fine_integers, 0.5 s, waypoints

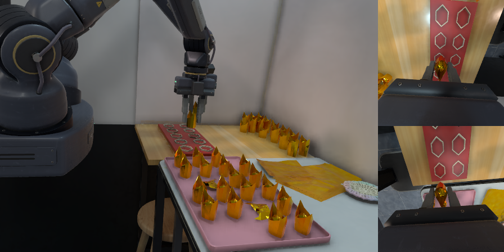R 460 62 113, -1 0 -100, 100 -1 -1, 32. L 518 214 115, 0 0 -100, -100 1 0, 31. Base. Camera 201 -862 322, 26 94 -24, 97 -25 8
46013,6247,11350,-22294,-22112,128,3174,51845,21391,11469,-22030,22356,-34,3144,0,0,0

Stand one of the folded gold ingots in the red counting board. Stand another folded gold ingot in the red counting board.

45967,9516,11057,-22156,-22181,39,3147,52571,24048,11325,-22168,22144,38,3103,-14,-1,-3
